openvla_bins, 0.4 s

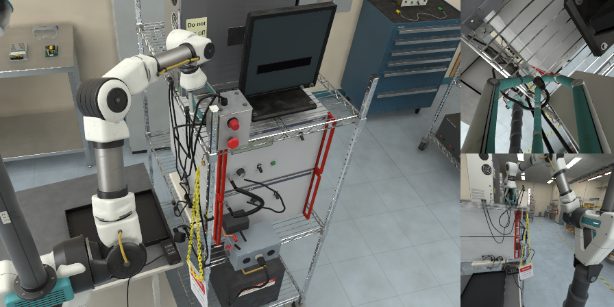R -88 -120 1506, 17 69 70, 64 47 -61, 23, tips 0 -18 199, 16 9 200, -15 10 199. Base. Camera 1608, 6 -74 -67

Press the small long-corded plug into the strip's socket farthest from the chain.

128 128 128 128 128 128 7 128 146 122 108 116 120 148 117 120 128 128 128
